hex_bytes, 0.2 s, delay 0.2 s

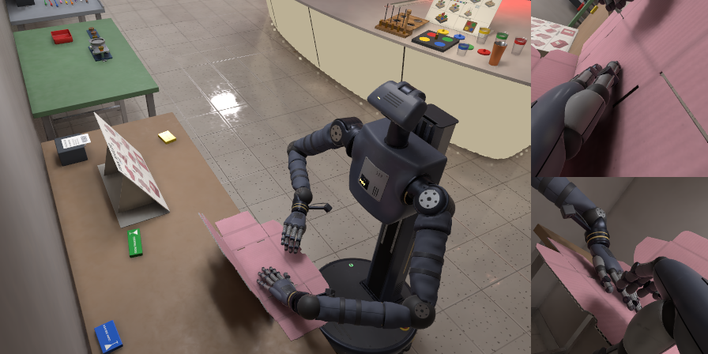R 138 1227 1073, -17 71 -68, -17 -70 -69, 80, tips 17 -1 125, 21 93 126, 4 94 125, -13 97 122, -28 97 106. L 80 1289 905, -22 95 21, 46 29 -84, 33, tips 56 -104 74, 26 -146 93, 3 -157 98, -18 -145 96, -39 -121 88. Base. Camera 2045, 2 64 77, 100 -3 0

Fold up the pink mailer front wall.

7C88E276E85D8068072027F2805802800800800800800800800800800800800800800800800800800800B198008008007FD80C80980F80C80B800800800800800800800800800
